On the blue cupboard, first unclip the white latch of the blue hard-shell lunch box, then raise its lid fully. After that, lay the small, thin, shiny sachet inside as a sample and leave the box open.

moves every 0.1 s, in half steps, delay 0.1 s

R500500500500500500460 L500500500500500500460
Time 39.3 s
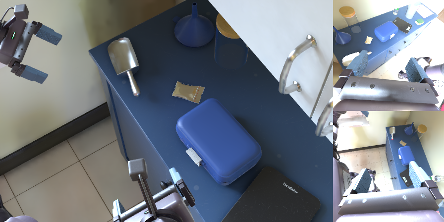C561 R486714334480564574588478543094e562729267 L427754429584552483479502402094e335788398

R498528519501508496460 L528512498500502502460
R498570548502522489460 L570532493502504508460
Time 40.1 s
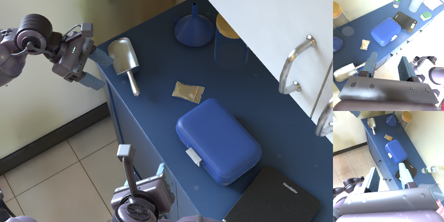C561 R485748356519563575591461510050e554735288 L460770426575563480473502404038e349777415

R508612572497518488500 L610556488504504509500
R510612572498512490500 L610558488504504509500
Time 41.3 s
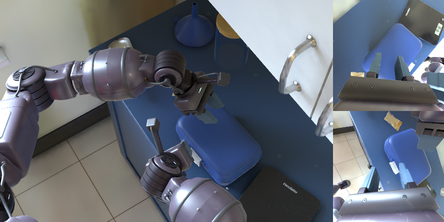C561 R497813398516575565585456530050e543765302 L522808420557579477462500407035e411787427

hold
R498500498
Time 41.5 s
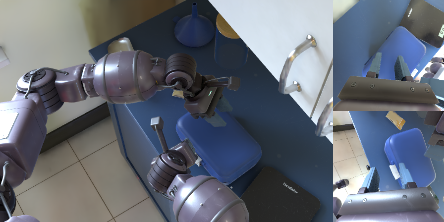C561 R498814399515575565584456531050e543766302 L523808420557579477462500407035e413787427

hold
hold
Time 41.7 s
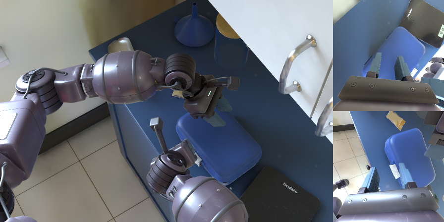C561 R498814399515575565585456531050e543766302 L523808420557579477462500407035e413787427

R500498500
R498496500
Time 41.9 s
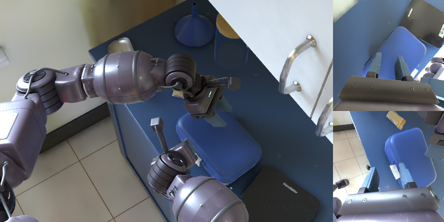C561 R498814399515575565585456531050e543766302 L523808420557579477462500407035e413787427

R498498502498500500500e499490504
hold
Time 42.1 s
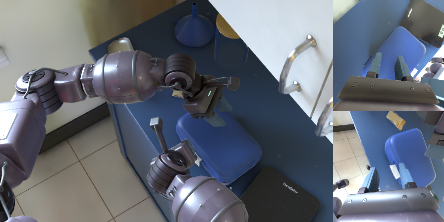C561 R497814399515575565585457531050e543765302 L523808420557579477462500407035e413787427

hold
hold
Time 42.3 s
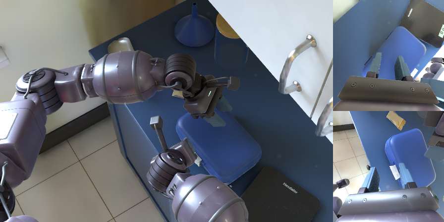C561 R497814399515575564585457531050e543765303 L523808420557579477462500407035e413787427

hold
R511512502500500500470 L509526502
R521520504 L517548502
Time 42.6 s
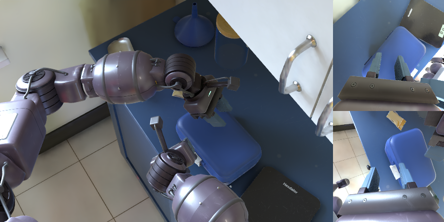C561 R497814399515575564585457531050e543765302 L523808420557579477462500407035e413787426

R526526505 L516554500
R522524507 L509536502
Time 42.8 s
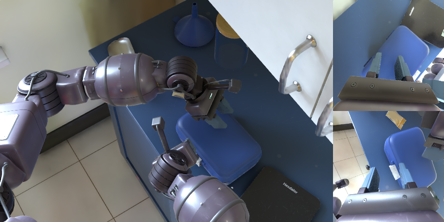C561 R500817400515575564585457531042e543766301 L525814420557579477462500407035e414790425

R511520506 L500526502
R507520505 L498534502
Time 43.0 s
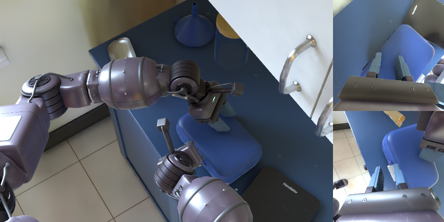C561 R502819400515575564585457531020e543767301 L526815421558578477462500407035e415790425

R505516505 L500536502
R505508503
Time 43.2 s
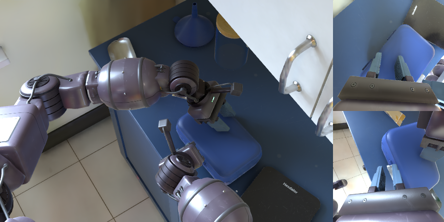C561 R502821400515575564585457531020e543768301 L526815421558578477462500407035e415790424

hold
hold
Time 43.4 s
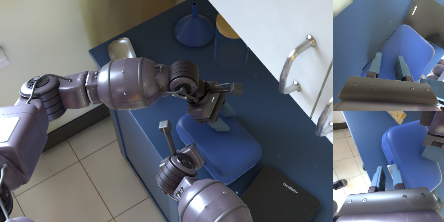C561 R502821400515575564585457531021e543769301 L526815421558578476462500407035e415790425

hold
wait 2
R508498507
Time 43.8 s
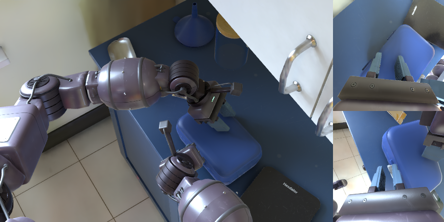C561 R502821400515575564585457531020e543769301 L526815421558578476462500407035e415791425

hold
hold
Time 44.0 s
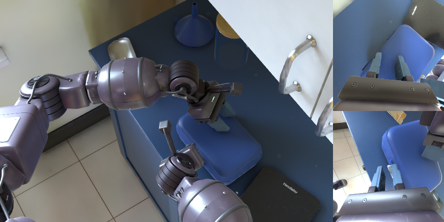C561 R503821401515575564585457531020e543769301 L526815421558578476462500407035e415791425

hold
R501504506
R501510506 L500534502
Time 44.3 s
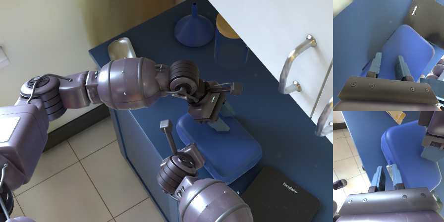C561 R503821401515575564585457531020e543769301 L526815421558578476462500407035e415791425

R496518501
R493524497
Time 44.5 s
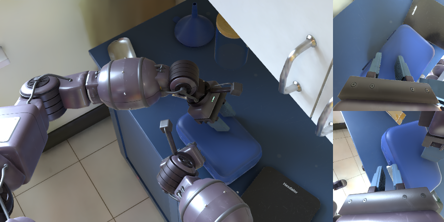C561 R503821401515575565585456531021e542769301 L526815421558578477462500407035e415791425

R489530494 L502534502
R486536491
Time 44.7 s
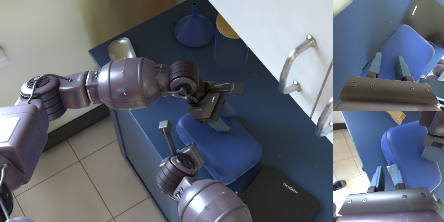C561 R502822401516574565584455530023e542770301 L526815421558578477462500407035e415790425

R485542489 L503534503
R488546492
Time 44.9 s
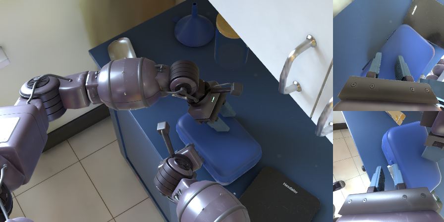C561 R500823399516574565584455531020e542772301 L526815421558578477462500407034e415791425

R503532503
R503524503
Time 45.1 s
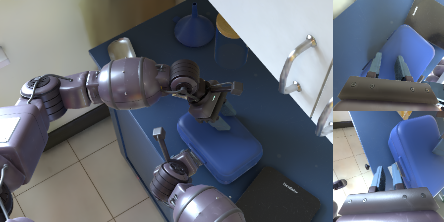C561 R498827398515575564584456531019e541774301 L527815422559578477463501407034e415791425

R507514505
hold
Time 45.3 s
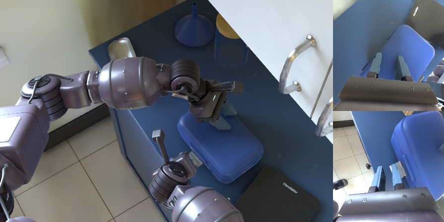C561 R498828398515575564585457531019e541775301 L527815422559578477463501407034e415791425

hold
R500508500 L495504495
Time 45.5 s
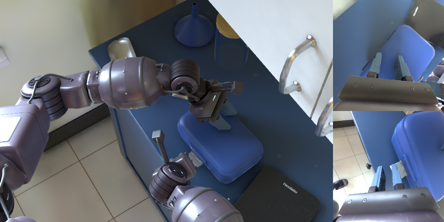C561 R498828398515575564585457531019e541775301 L527815422559578477463501407034e415791425

R492508493502502500500e500504498 L491478498
R490490490507514505500e497508497 L486458511500500502500
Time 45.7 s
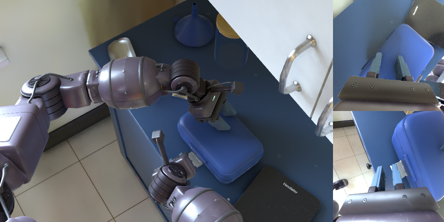C561 R497830397515575564585457531020e541775300 L526815421557579477463499407035e415790425

R490460490512532510540e495510495 L478448531500498498535
R497460488518550517540e486530493 L461472558500496498500
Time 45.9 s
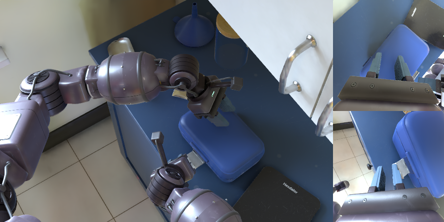C561 R496825396519573566588458520020e541776300 L524808424558578477463500407035e413787427

R510480492521564522540e478550493 L452500580498494498500
R521498495524574523540e473550500 L449512593498492498500
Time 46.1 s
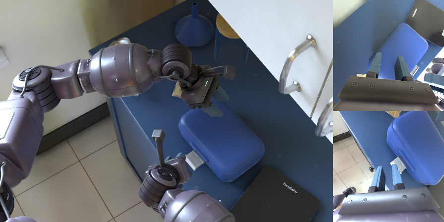C561 R497822395528570566593464498020e539780299 L519807431559578478465500406035e409785428

R520500498526576523540e476514520 L448508591500494498500
R517506502526576523540e476478540 L448508589500494498500
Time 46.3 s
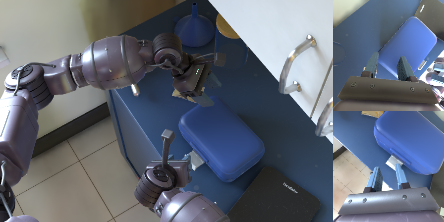C561 R499822395540567563592473471049e537783301 L514807440560577479467500406062e404784429

R520514508526578523539e472458551 L453516584500494498500
R517522511526578525500e465458557 L465534563
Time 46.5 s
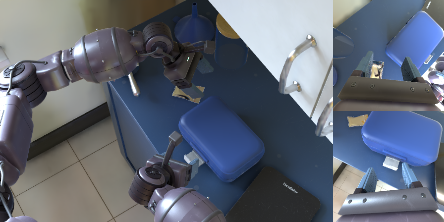C561 R501822396551565557582484446078e535779306 L509808449561577480469500405070e401783429

R514520509526574523500e463462553 L478550540500498500500
R509516504516548515500e473476535 L489568517
